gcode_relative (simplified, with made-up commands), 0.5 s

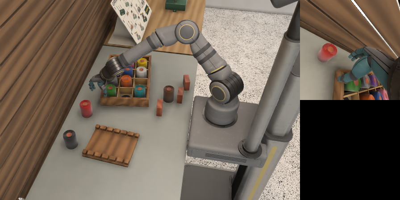R 606 -32 906, 0 0 -100, 92 -40 0, 63, tips 13 1 104, 18 77 106, 3 77 105. Base. Camera 185 917 1878, 13 -69 -71, -98 -19 0

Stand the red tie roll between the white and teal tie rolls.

G91 G1 X0.6 Y0.7 Z-0.5 A0.0 B0.0 C0.0 S63.2
M100 (base) 51.7 53.3 0.0
